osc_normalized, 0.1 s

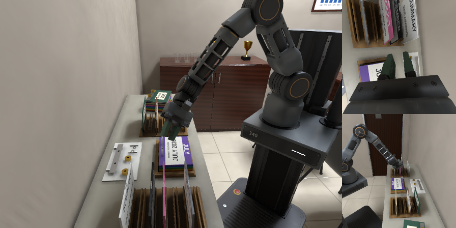R 526 -203 192, 72 15 -68, 64 -53 56, 22. Base. Camera 908 212 569, -61 -64 -46, -72 70 -1

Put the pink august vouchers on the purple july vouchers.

[0.076, 0.062, -0.003, 0.055, 0.100, -0.009, 0.53, 0.000, 0.000, 0.000]
